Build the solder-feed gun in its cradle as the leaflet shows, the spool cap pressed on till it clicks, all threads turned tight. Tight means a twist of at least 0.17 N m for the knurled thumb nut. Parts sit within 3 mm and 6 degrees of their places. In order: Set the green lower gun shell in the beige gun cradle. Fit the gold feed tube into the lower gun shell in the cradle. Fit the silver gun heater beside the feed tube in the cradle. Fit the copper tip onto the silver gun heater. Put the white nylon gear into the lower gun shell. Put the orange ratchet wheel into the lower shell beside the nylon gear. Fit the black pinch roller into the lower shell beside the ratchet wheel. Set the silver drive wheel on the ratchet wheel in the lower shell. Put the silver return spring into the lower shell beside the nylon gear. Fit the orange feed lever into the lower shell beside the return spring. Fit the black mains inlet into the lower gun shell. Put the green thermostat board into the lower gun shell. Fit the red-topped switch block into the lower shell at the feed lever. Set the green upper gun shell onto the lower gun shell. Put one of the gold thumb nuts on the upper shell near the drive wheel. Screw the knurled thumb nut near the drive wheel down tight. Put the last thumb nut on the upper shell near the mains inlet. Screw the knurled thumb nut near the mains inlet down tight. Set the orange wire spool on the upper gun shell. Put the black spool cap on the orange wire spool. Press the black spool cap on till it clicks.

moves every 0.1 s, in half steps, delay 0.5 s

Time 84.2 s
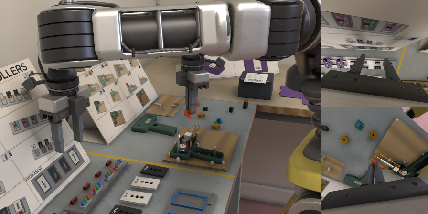C521 R524607512500600500537500407006e578534557 L449601449500600500549500587052e470526383

R504506435500540500500
R503508442500540500500
R502512448500536500500
R502518463500530500500
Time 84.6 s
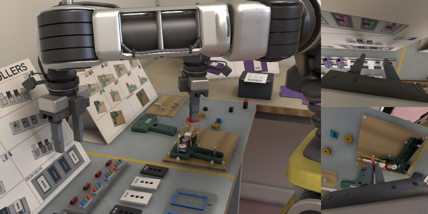C521 R525607497500600500509500400006e570538552 L449601449500600500549500587052e470526383

R500522480500524500500
R499516493499514502500
hold
hold
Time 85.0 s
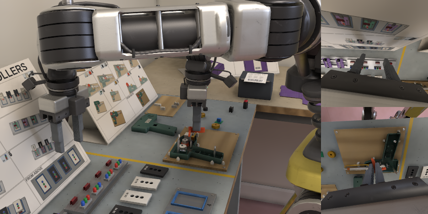C521 R526609484500600500480500402006e562543545 L449601449500600500549500587052e470526383

hold
hold
R502500501499500497500
R502504501
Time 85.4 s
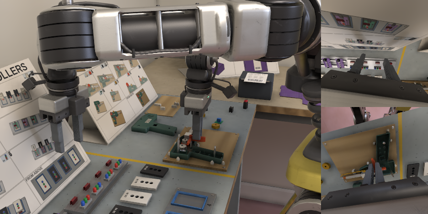C521 R526612481499600500468500405006e561546543 L449601449500600500549500587052e470526383

R500510500
R501516498
R501516498
R500514500
R500512500
R500508500
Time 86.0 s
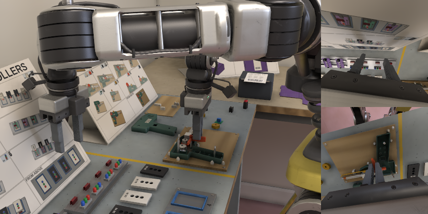C521 R526613482500600500468500405006e561546543 L449601449500600500549500587052e470526383

R500504500
hold
hold
R500500500500500500510
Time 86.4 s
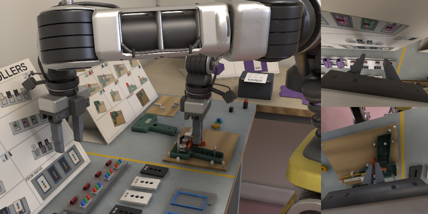C521 R526616481500600500468500405006e562548543 L449601449500600500549500587052e470526383

R500500500500500500503
hold
hold
hold
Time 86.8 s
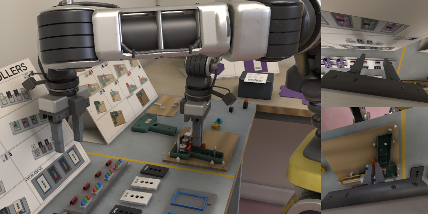C521 R526617481500600500468500405006e562548542 L449601449500600500549500587052e470526383

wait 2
R501474503500498500500e495482502
R503450508500494500500e499464513
R514450531500482500500
R528462555500468500516
R534474569500462500500
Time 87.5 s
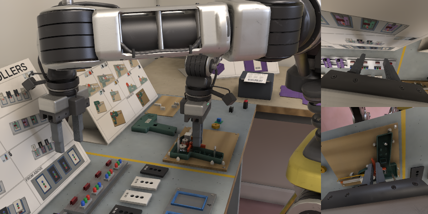C521 R526617481500600500468500405009e562548542 L449601449500600500549500587052e470526383

R536482574500462500500
R536490574501462498500
R535494576501462498500
R537496577500462500500
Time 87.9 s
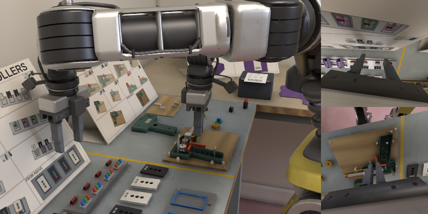C521 R528608486500600500478500402009e566540549 L449601449500600500549500587052e470526383

R537498577500462500500
R535500576500462500500
R536502574500462500500
R538506575500462500500e574484506
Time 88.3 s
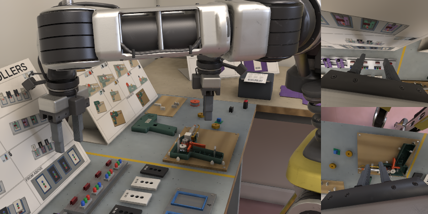C521 R536604502501600500508500400025e583535558 L449601449500600500549500587052e470526383

R537508577500462500500e570482502
R535510576500462500500
R536512574502462501500
R536516574502462501500
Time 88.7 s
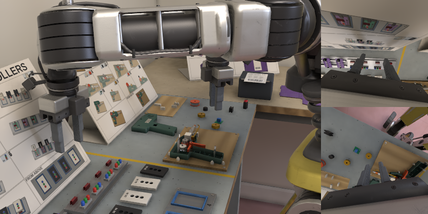C521 R544604519500600500536500407025e602531563 L449601449500600500549500587052e470526383

R534522573500462500500
R531530565501462498500
R528536555501462498500
R518534537500462500500
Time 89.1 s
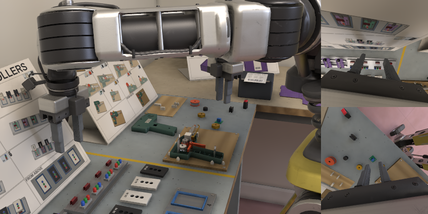C521 R552606536500600500561500420025e618529563 L449601449500600500549500587052e470526383

R509530519500464500500
R503518508500478500500
R499506502500492500500
hold
